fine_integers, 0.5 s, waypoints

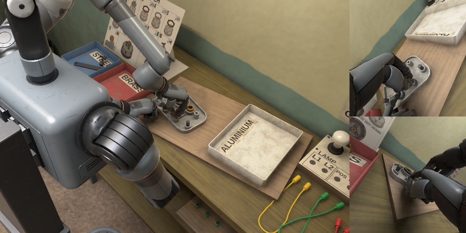R 420 35 14, 36 -17 -92, 82 -42 40, 0, tips 36 77 95, 30 111 120, 6 40 65, -13 37 59. L 465 -47 64, 1 2 -100, -93 38 0, 2, tips 17 -38 122, 24 -53 124, 6 -58 125, -14 -43 56. Camera -230 -613 969, 54 44 -72, 65 -76 2
41995,3501,1408,23708,14533,3171,0,3561,7745,9457,2961,11076,12023,560,4013,6472,-1301,3746,5946,46483,-4747,6426,-17445,25968,165,155,1678,-3759,12226,2405,-5316,12395,560,-5813,12506,-1359,-4320,5624

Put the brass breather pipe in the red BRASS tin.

41853,3529,714,23831,14746,2795,40,3556,7720,9477,2761,8826,12523,560,4023,6472,-1281,3749,5937,46590,-4722,7623,-17447,25977,171,0,1878,-5492,11528,2300,-4573,12099,560,-4508,11807,-1349,-4324,5616
